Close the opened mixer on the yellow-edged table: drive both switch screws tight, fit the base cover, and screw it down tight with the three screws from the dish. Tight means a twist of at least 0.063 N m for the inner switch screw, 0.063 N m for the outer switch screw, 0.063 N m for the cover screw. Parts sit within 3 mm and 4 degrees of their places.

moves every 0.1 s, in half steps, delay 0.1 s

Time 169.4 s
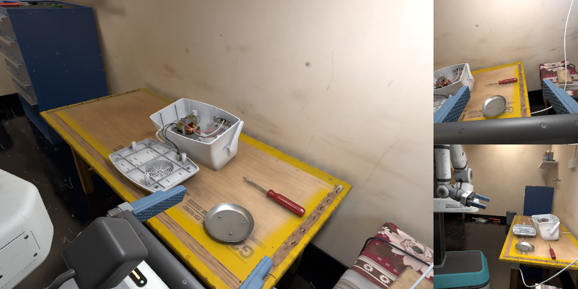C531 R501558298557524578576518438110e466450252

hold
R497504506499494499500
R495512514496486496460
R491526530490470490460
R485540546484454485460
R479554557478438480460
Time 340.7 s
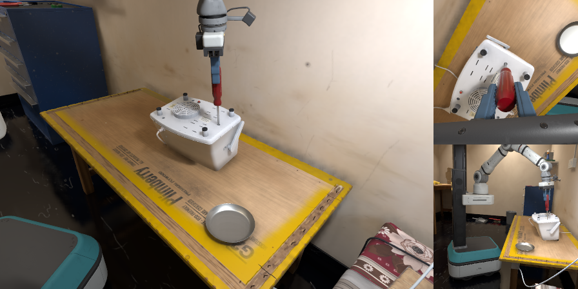C531 R499558424509599511498511401025e416454391

hold
hold
R501508501504550504500
R501508501510598510500
R500508500512618511500
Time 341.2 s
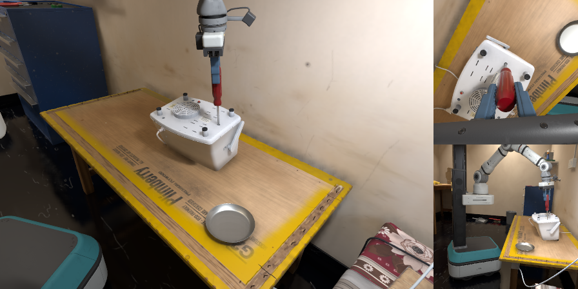C531 R499558424509599511486512402025e416454391

R500508500512622511500
R501508501512622514500
R501508501512622514500
R501508501512622511500
R501508501512622511500
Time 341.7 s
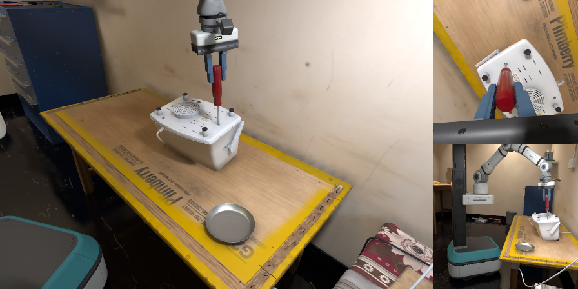C531 R499558424509599510406512468025e416454391

R501508501512622514500
R501508501513622512500
R501508501512622511500
R501508501512622511500
R503508500513622512500
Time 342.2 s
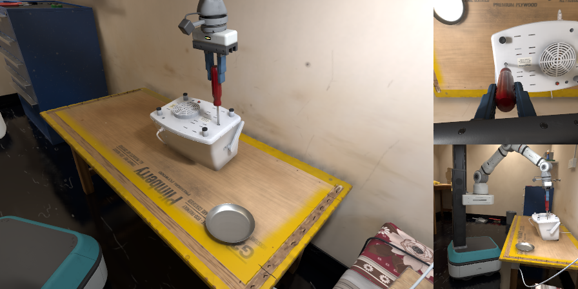C531 R499558424508599510428499570025e417455392

R503508500513622512500
R501508501512622514500
R501508501510622512500
R500508500512622511500
R500508500512622511500
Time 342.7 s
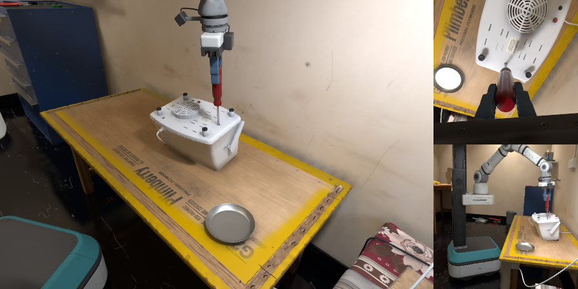C531 R500558424508599511530488595025e417455391

R501508501513622512500
R501508501512622514500
R501508501513622512500
R500508500512622511500
R500508500512622511500
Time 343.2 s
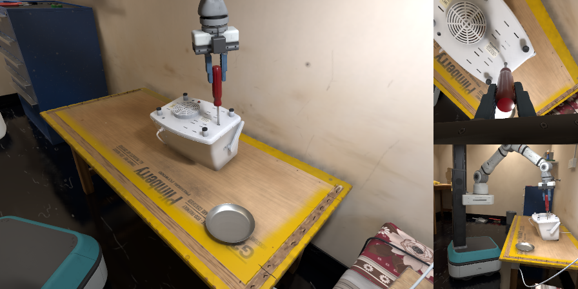C531 R500558423508599511598490514025e417455391

R501508501510620512500
R501508501510622512500
R501508501512614511500
R500504500507574507500
R500500500503522500500
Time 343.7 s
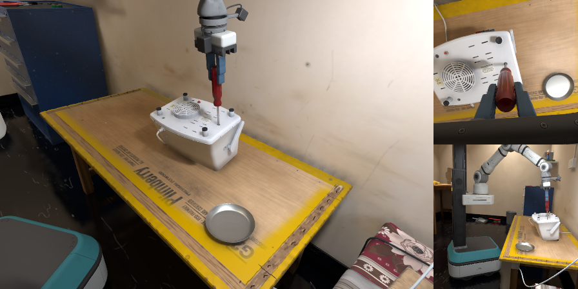C531 R499558423508599511560504420025e417454391

R500498500497460494500
R500498500491412489500
R500500500490390488500
R500500500490384488500
R501498499490384488500
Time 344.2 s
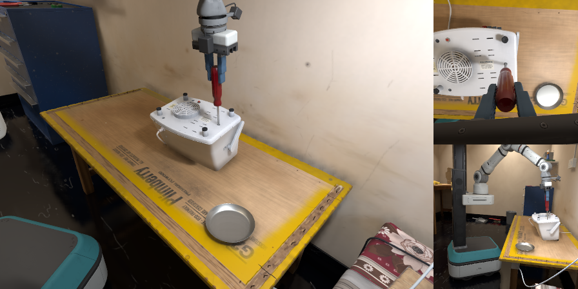C531 R499558424509599511587498451025e416454391

R500498500490384488500
R500498500490384488500
R500500500490384488500
R500500500490384488500
R500500500490384488500
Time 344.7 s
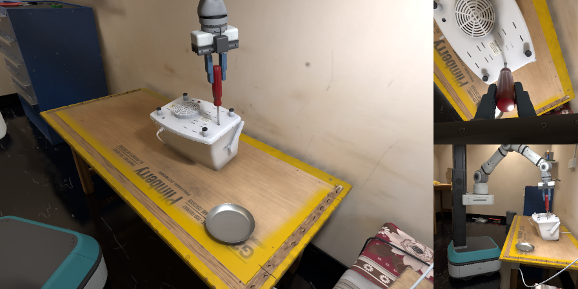C531 R499558423508599511584487553025e416454391

R500500500490384488500
R500500500490386488500
R500498500490386488500
R499498501488384486500
R499500501488384486500
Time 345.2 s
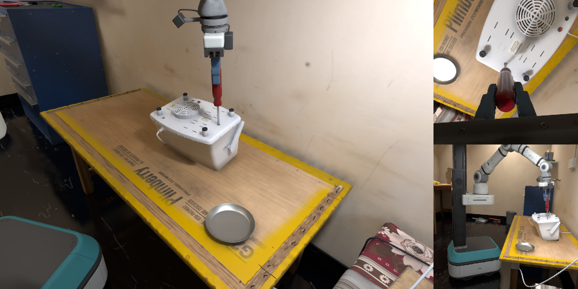C531 R500558424508599511493489599025e417455391

R500500500490384488500
R501500499490384488500
R500498500490384488500
R500498500488384486500
R500500500488384486500
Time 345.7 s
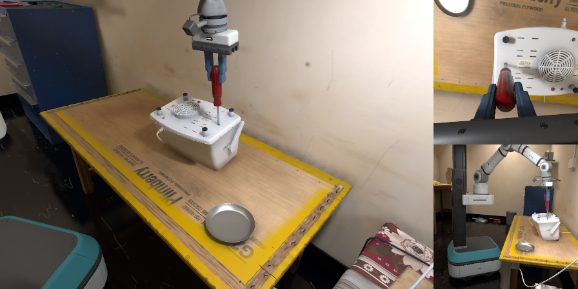C531 R499558424508599511409503541025e417454391

R499500499490386488500
R499500499490386488500
R500498500490384488500
R500498500490384488500
R500500500490384488500
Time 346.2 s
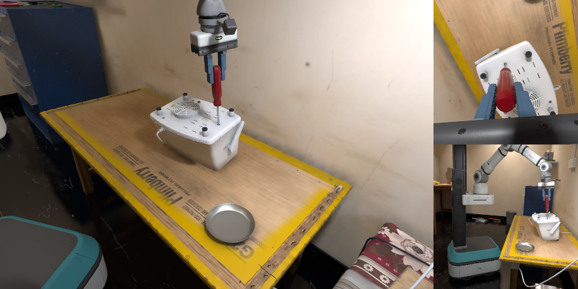C531 R499558424509599510421513440025e416454391

R500500500490390488500
R500500500493414490500
R500500500495444493500
R501504499498472496500
R501508499
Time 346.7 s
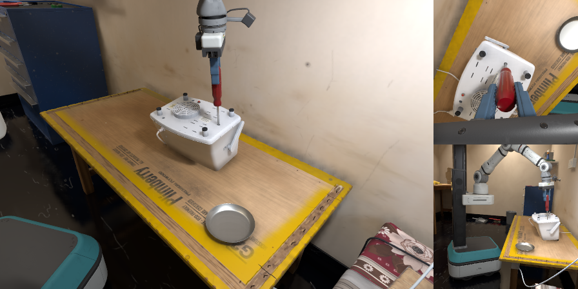C531 R499558424509599511495511401025e416454391

hold
R501508501500500500500
hold
hold
R500508500504550504500
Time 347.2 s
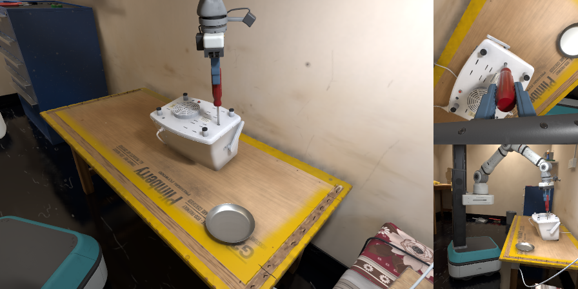C531 R499558423509599511499511401025e417454391

R500508500509598508500
R501508501510618512500
R501508501510620512500
R501508501510622512500
R500508500510622512500
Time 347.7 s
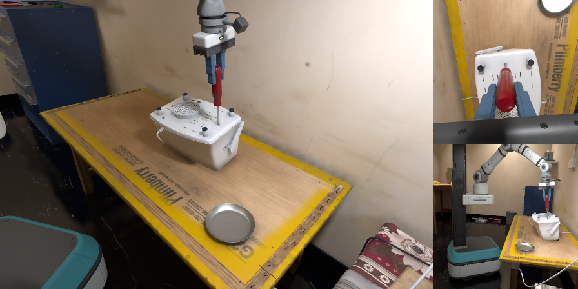C531 R499558424509599511430514430025e416454391

R501508501510622512500
R501508501510622512500
R501508501510622512500
R500508500510622512500
R500508500510622512500
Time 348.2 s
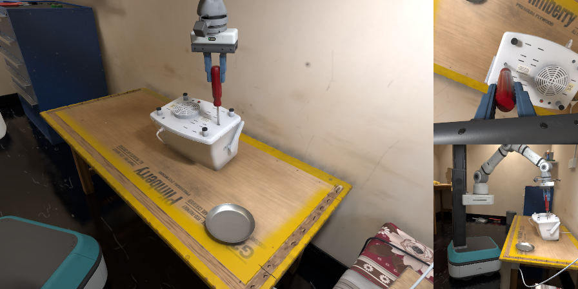C531 R499558424508599510405505532025e417455392

R500508500510622512500
R503508500512622514500
R501508499512622514500
R500508500510622512500
R500508500510622512500
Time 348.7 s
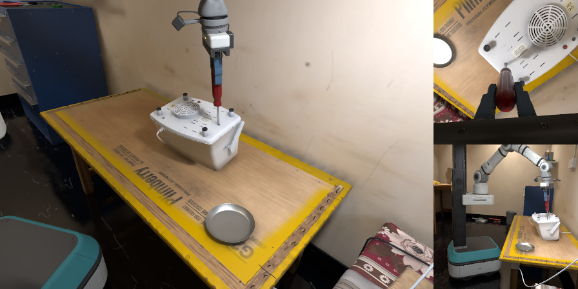C531 R499558424508599511486490599025e417455391

R500508500510622512500
R500508500510622512500
R500508500510622512500
R500508500510622512500
R501508499510622512500
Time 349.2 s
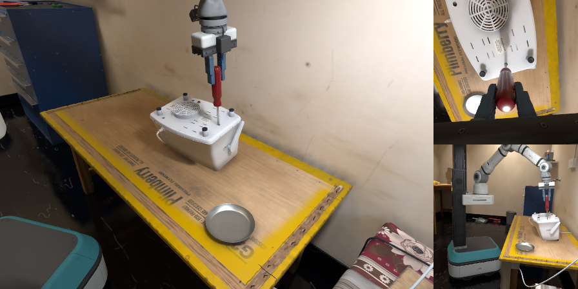C531 R499559424508599511582487556025e417455391

R500508500510622512500
R500508500510622512500
R500508500510622512500
R500508500512622514500
R500506500510614512500
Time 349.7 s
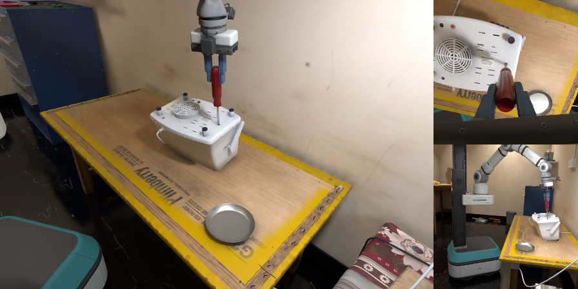C531 R499559424509599512587498451025e417454391

R500502500506574508500
R500498500500522503500
R500498500496460496500
R500498500493412490500
R500498500490390488500
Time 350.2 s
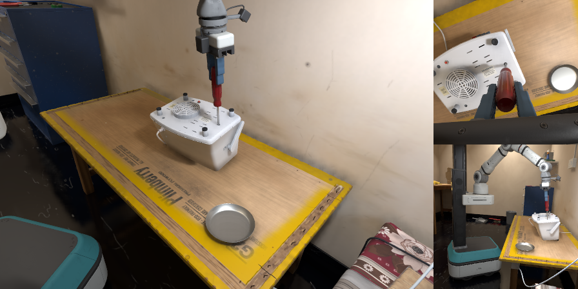C531 R499558423509599511561504421025e416454391

R501498499490384488500
R500500500490384488500
R500500500490384488500
R500500500490384488500
R500498500490384488500
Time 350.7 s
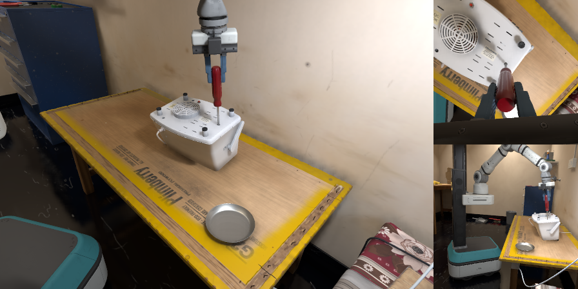C531 R499559423508599511599490513025e416454391

R500500500490386488500
R500498500490386488500
R500500500490384488500
R500500500490384488500
R499500501490384488500
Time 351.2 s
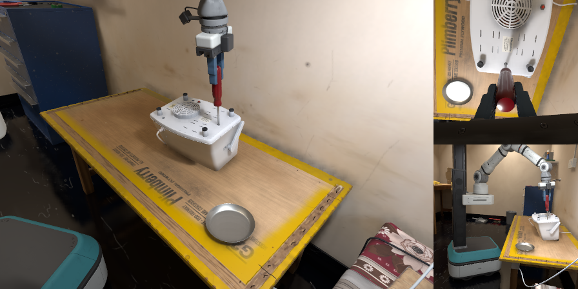C531 R499558424508599511535487593025e417455391

R499498501490384488500
R500498500488384486500
R499498499490384488500
R499500499490384488500
R500500500490384488500
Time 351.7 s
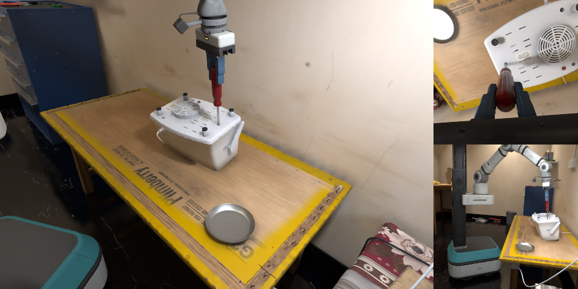C531 R499558424508599511434498575025e416454391

R500500500490386488500
R500498500490386488500
R499498499490384488500
R499498499488384486500
R500500500490384488500
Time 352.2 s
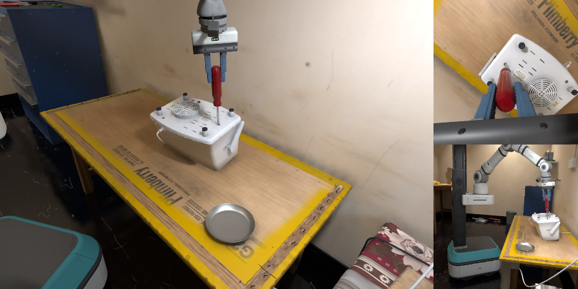C531 R499558424508599511403511478025e416454391

R500500500490384488500
R500500500490384488500
R499498499490390488500
R500498500493414490500
R500500500495444493500
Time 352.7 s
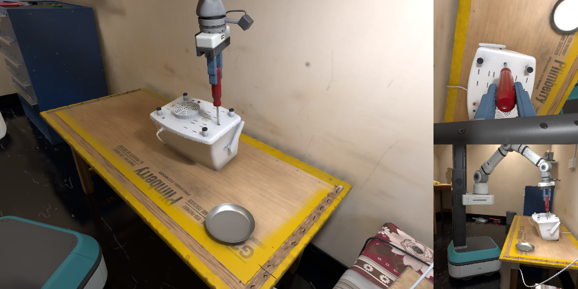C531 R499558423509599511473513405025e416454391

R500504500497472497500
R500508500
R500508500500498500500
hold
hold
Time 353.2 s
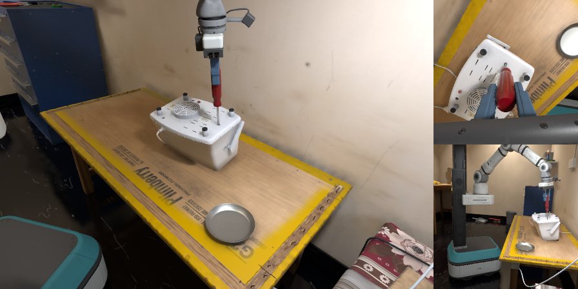C531 R499559423509599511499511401025e416454391

R501508501505550507500
R500508500509598511500
R499508501510618512500
R499508501510622512500
R501508501512622514500
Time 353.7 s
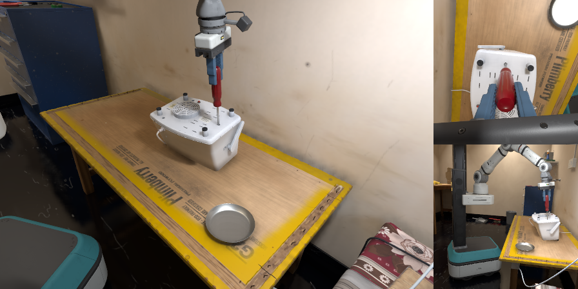C531 R499559424510599511447514417025e416454391

R501508501512622514500
R501508501512622514500
R500508500510622512500
R500508500512622514500
R500508500512622514500
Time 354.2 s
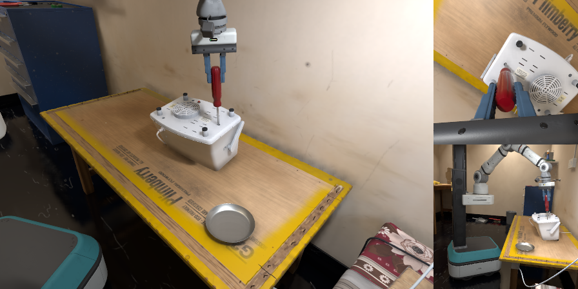C531 R499559424509599510401508511025e416454392

R501508501510620512500
R501508501510620512500
R500508500512622514500
R501508499512622514500
R500508500512622514500
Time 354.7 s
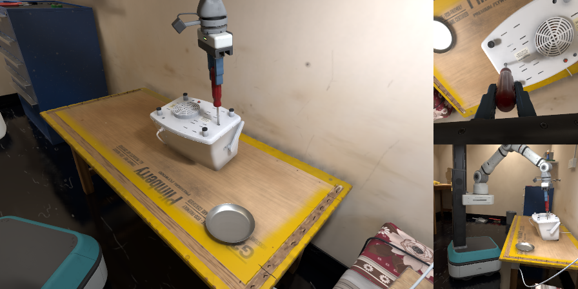C531 R499559424508599511465493593025e417455391

R500508500509622514500
R500508500510622512500
R500508500512622514500
R500508500512622514500
R500508500510622512500
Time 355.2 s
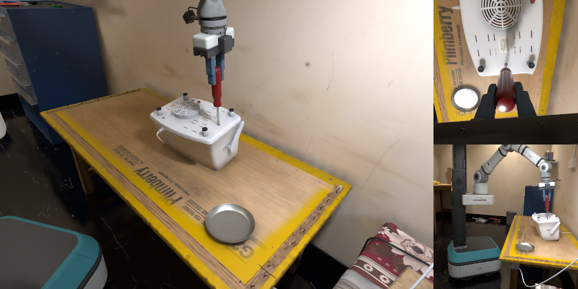C531 R499559424508599511568486572025e417455391

R500508500510620512500
R500508500512620514500
R500508500512622514500
R500508500510622512500
R500508500509622514500
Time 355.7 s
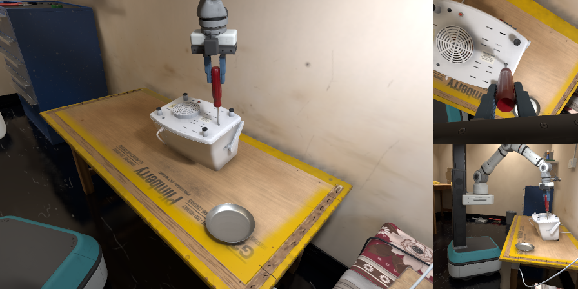C531 R499559423509599512596495471025e417454391

R500506500510614512500
R499502499506572508500
R499498499500520503500
R500498500496460496500
R499498499491412492500
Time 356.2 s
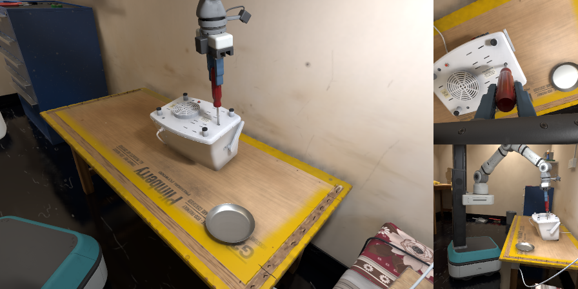C531 R499559423509599511552505415025e416454391

R500498500490390488500
R500500500490386488500
R500498500490384488500
R500500500490384488500
R500498500490384488500
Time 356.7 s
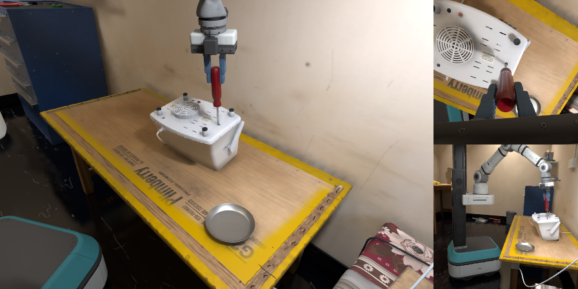C531 R499559423509599511599492492025e416454391

R500500500490384488500
R500500500490384488500
R500500500490386488500
R500498500488386489500
R500498500488384489500
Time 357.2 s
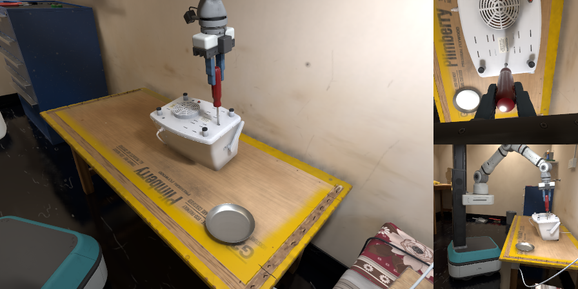C531 R499559424508599511554486583025e417454391

R500500500490384488500
R500500500490384488500
R500498500490384488500
R500500500490384488500
R499500499490384488500
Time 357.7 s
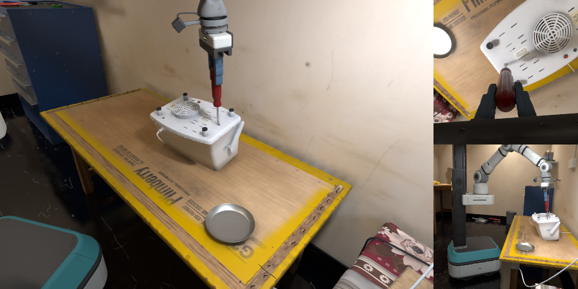C531 R499559424508599510451495587025e417455391

R499500499490384488500
R499498499490384488500
R500498500490384488500
R499500501490384488500
R499500501490386488500
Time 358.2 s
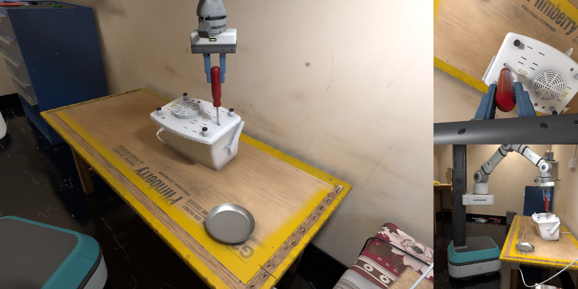C531 R499559423509599511400509499025e416454391

R499500499490386488500
R499498499490384488500
R500500500490384488500
R500500500490388488500
R500500500493414490500
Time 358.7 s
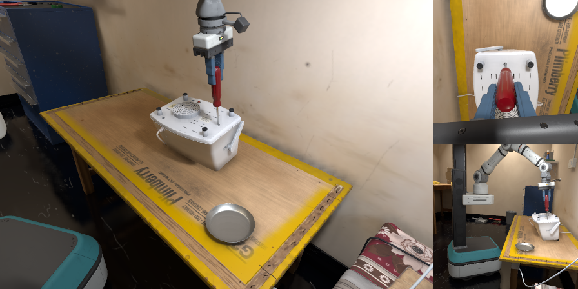C531 R499559423509599511454514412025e416454391

R499500499494444495500
R500504500497472497500
R500508500
R500508500
hold
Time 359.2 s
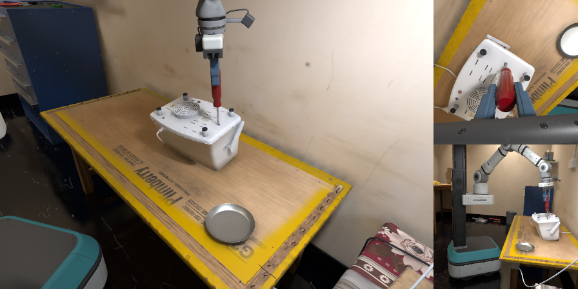C531 R499559424510599511499511401025e416454391

hold
R500508500505548507500
R500508500509598511500
R500508500510618515500
R500508503510620515500
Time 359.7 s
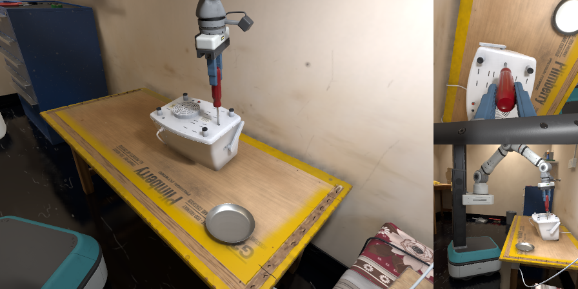C531 R499559423509599511456514411025e416454391

R499508501510622515500
R499508501509622514500
R500508500512622514500
R500508500510622515500
R500508500510622515500
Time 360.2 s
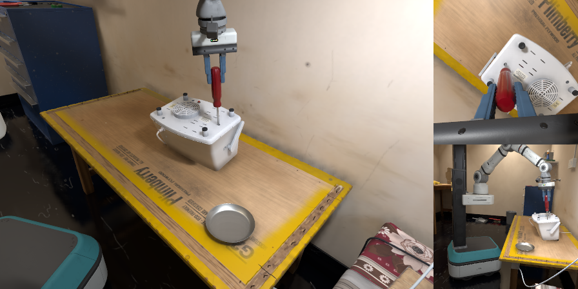C531 R499559424509599511400509501025e416454391

R500508500509620514500
R500508500509622514500
R500508500510622515500
R500508500510622515500
R500508500512622514500
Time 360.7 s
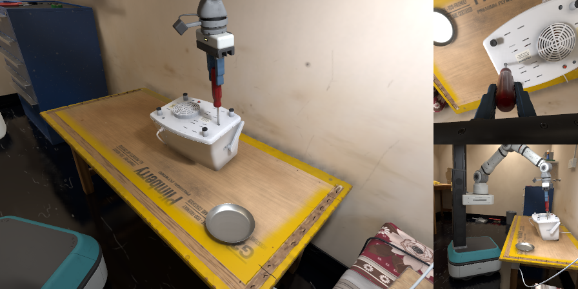C531 R499559424508599511455494589025e417455392

R500508500509622514500
R500508500510622515500
R499508499512620514500
R499508499510620512500
R500508500510622515500
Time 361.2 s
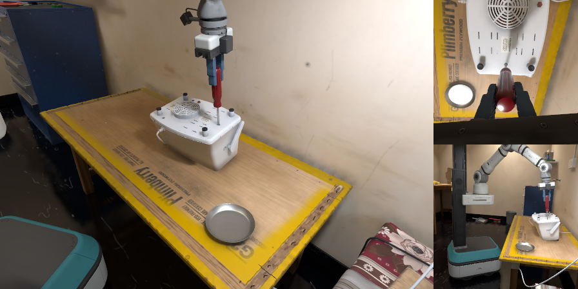C531 R499559423509599512559486579025e417455391

R500508500510622515500
R499508499510622515500
R497508500509622514500
R499508501509622514500
R499508501510622515500
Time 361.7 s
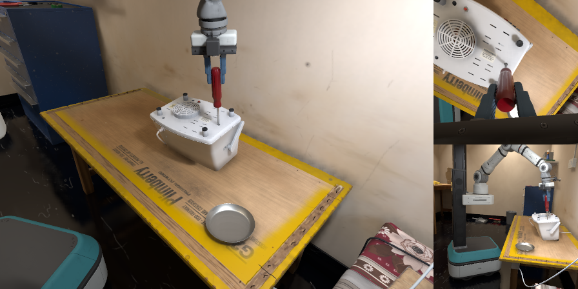C531 R499559424509599512598493482025e417455391

R500508500510622515500
R499506499510612512500
R499502499506572508500
R499498499502522504500
R499498499496460496500
